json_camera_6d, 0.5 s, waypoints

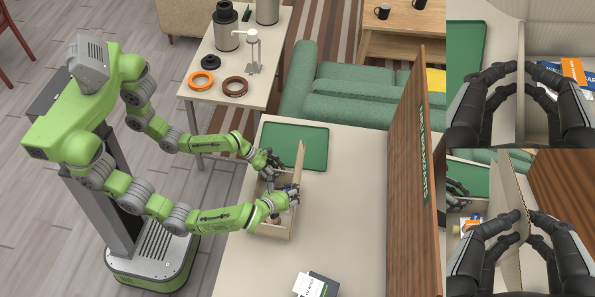R 238 145 1358, 65 -23 73, 75 4 -66, 0, tips 19 -6 145, 18 8 146, -18 6 146, -18 -7 146. L 238 103 1690, 78 52 34, -25 77 -59, 4, tips 19 10 146, 18 -10 146, -18 -10 146, -18 10 146. Base. Camera 1477, -7 -63 -78
{"right": {"position": [0.238, 0.145, 1.358], "rotation": [-0.119, -0.973, -0.199, 0.751, 0.043, -0.659], "gripper": 0.000, "thumb": [0.019, -0.006, 0.145], "index": [0.018, 0.008, 0.146], "middle": [-0.018, 0.006, 0.146], "ring": [-0.018, -0.007, 0.146]}, "left": {"position": [0.238, 0.103, 1.690], "rotation": [0.570, -0.376, -0.731, -0.254, 0.765, -0.591], "gripper": 0.004, "thumb": [0.019, 0.010, 0.146], "index": [0.018, -0.010, 0.146], "middle": [-0.018, -0.010, 0.146], "ring": [-0.018, 0.010, 0.146]}, "base": [0.000, 0.000, 0.000]}

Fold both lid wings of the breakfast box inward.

{"right": {"position": [0.213, 0.158, 1.386], "rotation": [-0.592, -0.761, 0.265, 0.289, -0.507, -0.812], "gripper": 0.000, "thumb": [0.019, 0.006, 0.139], "index": [0.018, -0.017, 0.133], "middle": [-0.018, -0.015, 0.134], "ring": [-0.018, 0.016, 0.133]}, "left": {"position": [0.238, 0.103, 1.690], "rotation": [0.570, -0.377, -0.730, -0.252, 0.765, -0.593], "gripper": 0.000, "thumb": [0.019, -0.008, 0.137], "index": [0.018, 0.013, 0.134], "middle": [-0.018, 0.014, 0.134], "ring": [-0.018, -0.013, 0.134]}, "base": [0.000, 0.000, 0.000]}
